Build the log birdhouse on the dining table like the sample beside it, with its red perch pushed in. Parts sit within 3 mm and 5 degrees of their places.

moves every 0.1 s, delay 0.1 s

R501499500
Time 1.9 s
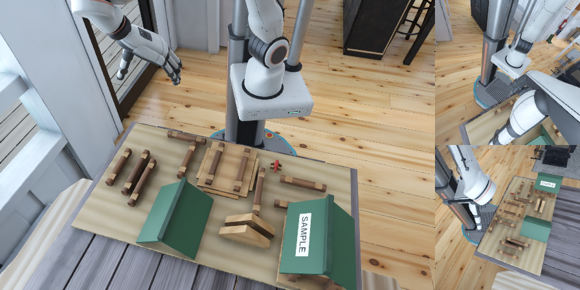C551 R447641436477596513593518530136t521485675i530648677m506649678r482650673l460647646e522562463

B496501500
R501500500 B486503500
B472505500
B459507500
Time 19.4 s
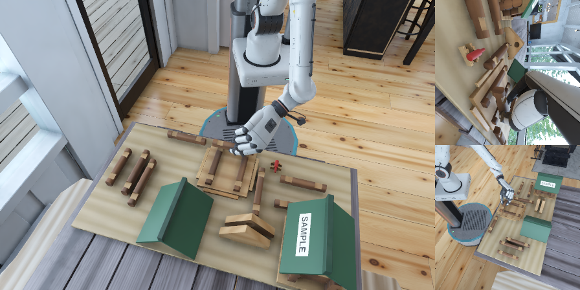C551 R518701410429567522470500405006t522547676i522584678m509564589r486561579l469559572e562568487

hold
R500504502499499501500
R500507503498498501500
R500508503
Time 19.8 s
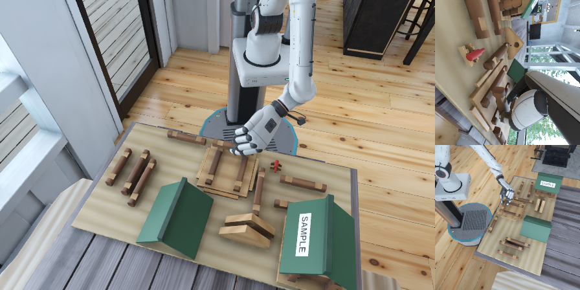C551 R518701410429567522470499404006t522547676i522584678m509564589r486561579l469559572e562569486

R500506502
R499505501
R499504501
R500503500
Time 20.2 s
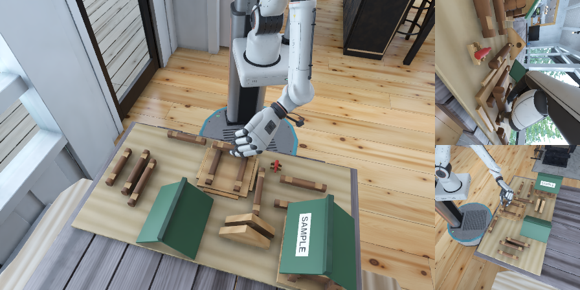C551 R518704410428567520472498404006t522547676i522584678m509564589r486561579l469559572e562570484

R500503500
R500503501
R500504501
hold
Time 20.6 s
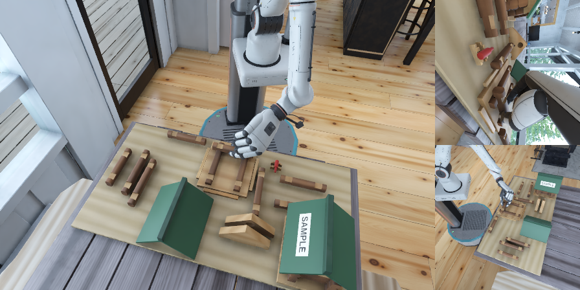C551 R518706410428567520472498404006t522547676i522584678m509564589r486561579l469559572e563571483

hold
R499499501
hold
Rt502511497i502490497
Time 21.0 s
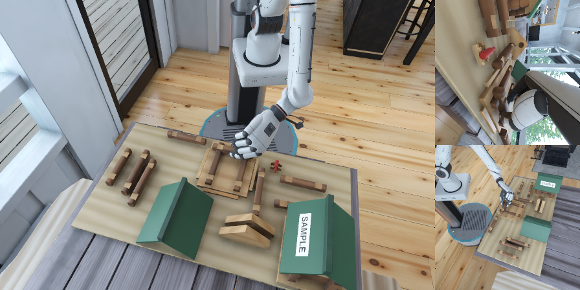C551 R518707410428567520472498404006t522547676i522584678m509564589r486561579l469559572e563571482

Rt501504499i501497499
R500499501499500499500t500499500i500501500
Rt500499500
R499498501500500501500t500498500i499501500
Rt500498500i499502500
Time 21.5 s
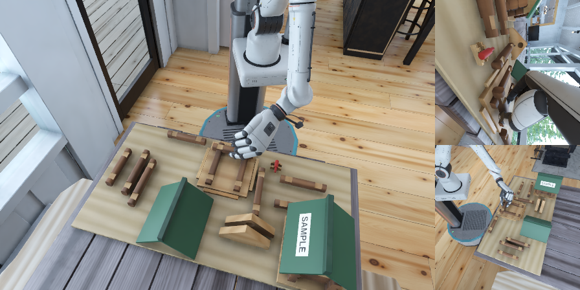C551 R518707410429567519472498404009t522545676i522586678m509564589r486561579l469559572e562571483

Rt500494500i499507500m500499502r500499502l500499502
Rt500490500i500511500m500500503
Rt500493500i500509500m500499507r500497508l501497507
R500499501t500496500m499498512r500498505l501498504
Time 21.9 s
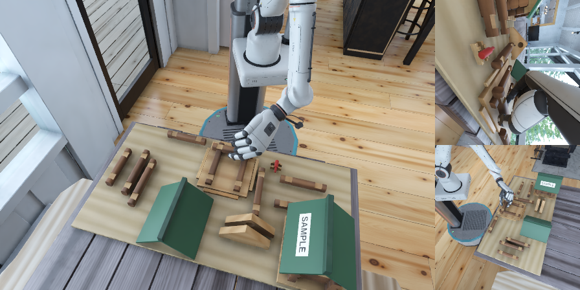C551 R517706410428566520472498404021t521537676i522595678m509564591r486560581l468558574e563571483

R500491501r500498509l501498508
R501481501m499502505r500499507
R513476494m500500503r500499506l501499506
R528477485501500500500m500500503r500500503l501500502
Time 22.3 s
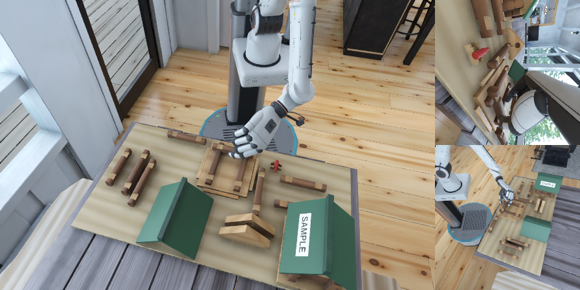C551 R518701410428567519472497404024t521535676i522598678m509563602r486557592l469556583e562569486

R539483478l501500501
R544490475m500500502
R546496474501501501500
R545498474
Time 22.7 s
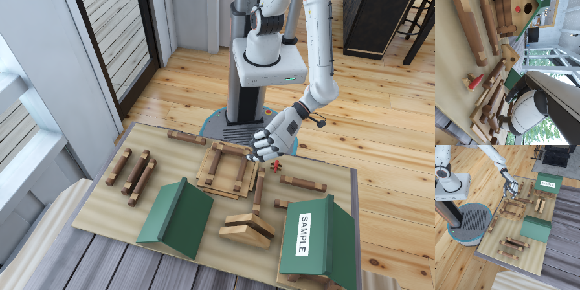C551 R535695400428566520472498404024t521535676i522598678m509562605r486557593l470555584e568570486

R544500474
R543501475501500500500
R543503476
R541504477
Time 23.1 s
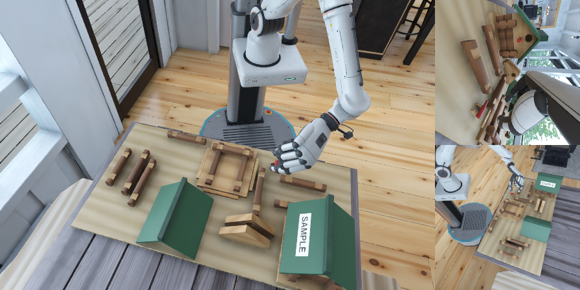C551 R554696388427565522471500404024t521535676i522598678m509562605r486557593l470555584e578578478

R538506478500500500500
R535509480
R526511485
R516511491
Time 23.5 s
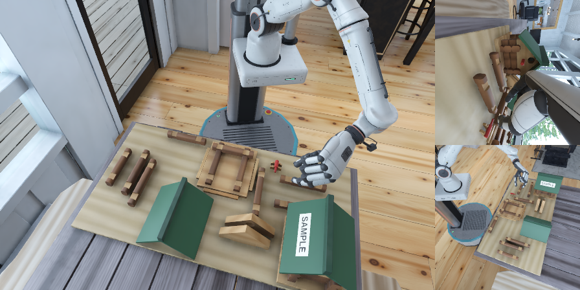C551 R570699378427564523470500405024t521535676i522598678m509562605r486557593l470555584e586589470

R506507496
hold
R499499501
R499499501
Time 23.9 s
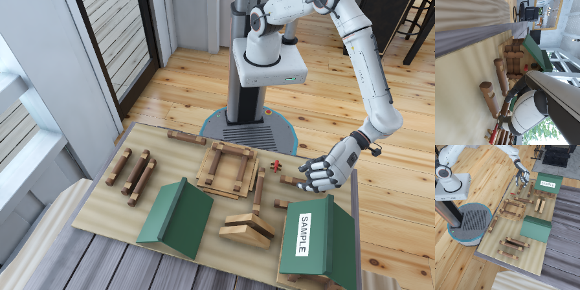C551 R573702376427564523470500404024t521535676i522598678m509562605r486557593l470555584e589593468

hold
R499505501
R500513501t500501500i500497499
R500517501i500498499
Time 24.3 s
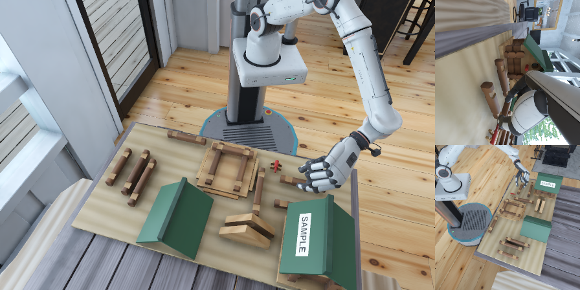C551 R573704377427565523470500404024t521535676i522598678m509562605r486557593l470555584e589593468

R500516501500499501500t500504500i500494499m500500499r500500499l500500499
R499512501t500503500i499497500m500500501r500500501l500500501
R499507501t500507500i500493500m500500501
R499502500500500499500t500510500i500491500r500500501l500500501
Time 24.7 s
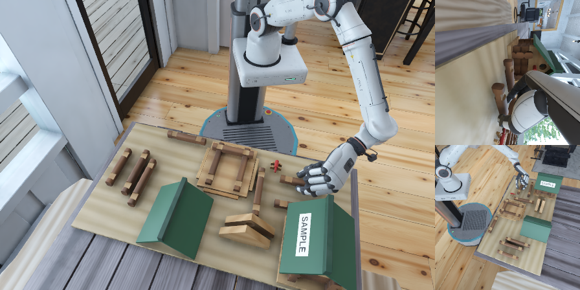C551 R573710377426564522471500404018t522538676i522594678m509561605r486557594l470555584e591597466

Rt500503499i500497499m500500499r500500499l500500499
Rt500499500i500501500m500501500r500499500l501500500
Rt500502501i500497501
Rt500502501i500499501
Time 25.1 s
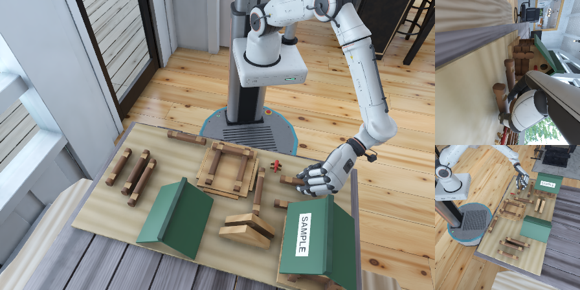C551 R573711376427564522471500404011t521543676i522589677m509562605r486557594l470555585e591598465

Rt500504500i500496500
Rt500505499i500495499r500501499l500500499
Rt500510497i501490497m500499496r500501496l500501497
Rt501515495i502485495m500499495r500500496l501500496
Rr500500496l501501496
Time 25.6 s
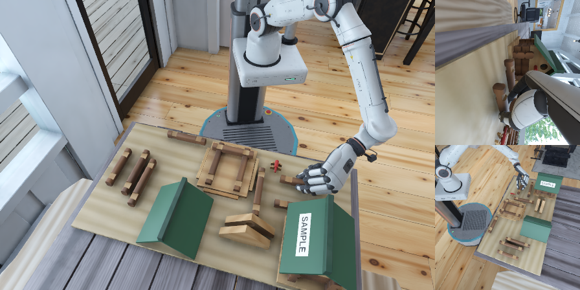C551 R573711377427564522471500404006t521546677i522586678m509562605r486557593l470556584e591598465

Rt501515496m500500495r500500496l501501496
Ri502486496r500500496l501501496
Rm500500496r499501496l500501497
R499498501m500500496r499501496l500501497
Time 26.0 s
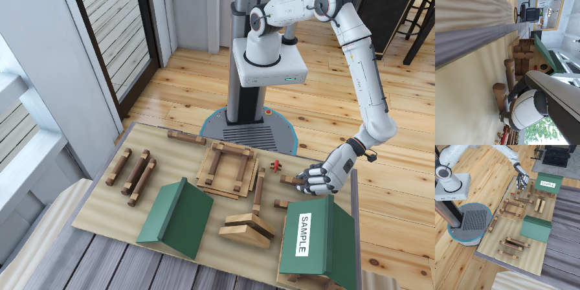C551 R573711377427564522471500404005t521547676i522585678m509562598r486557587l470557578e591598465

R498491501
R495481501t501513497i502487496m500500496r500501496l500501497
R481475501t501512497i502488496m500500496l500501497
R465476502m500500496r500501497
